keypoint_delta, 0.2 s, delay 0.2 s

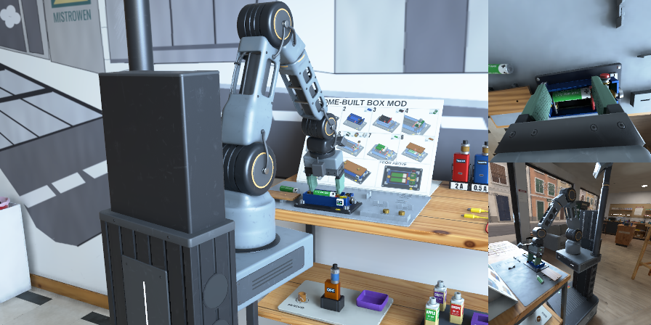R 217 379 1384, 14 96 24, 86 0 -50, 69. Base. Camera 1281, -1 21 98, 100 3 0

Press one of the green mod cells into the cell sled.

R493476508482506474488507485 B500500500
